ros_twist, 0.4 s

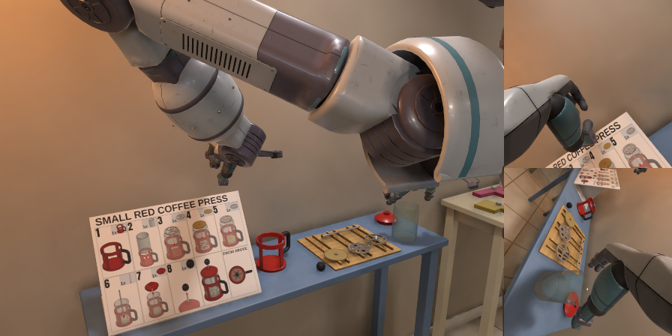R 663 -266 155, 59 -10 -80, 17 98 0, 116, tips 21 -10 153, 30 127 154, 6 126 155. L 572 413 345, 50 18 -85, -85 -9 -52, 12, tips 24 -35 133, 26 -81 135, 8 -54 93. Base. Camera -525 583 699, 93 -23 -29, -25 -97 -3

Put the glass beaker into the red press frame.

right_twist: {linear: {x: 0.003, y: 0.001, z: -0.093}, angular: {x: 0.00, y: 0.00, z: 0.00}}
right_gripper: {position: 0.116}
right_thumb: {thumb_x: 0.000, thumb_y: 0.000, thumb_z: 0.000}
right_index: {index_x: 0.000, index_y: 0.000, index_z: 0.000}
right_middle: {middle_x: 0.000, middle_y: 0.000, middle_z: 0.000}
left_twist: {linear: {x: 0.000, y: 0.000, z: 0.000}, angular: {x: 0.00, y: 0.00, z: 0.00}}
left_gripper: {position: 0.012}
left_thumb: {thumb_x: 0.000, thumb_y: 0.000, thumb_z: 0.000}
left_index: {index_x: 0.000, index_y: 0.000, index_z: 0.000}
left_middle: {middle_x: 0.000, middle_y: 0.000, middle_z: 0.000}
cmd_vel: {linear: {x: 0.000, y: 0.000}, angular: {z: 0.000}}
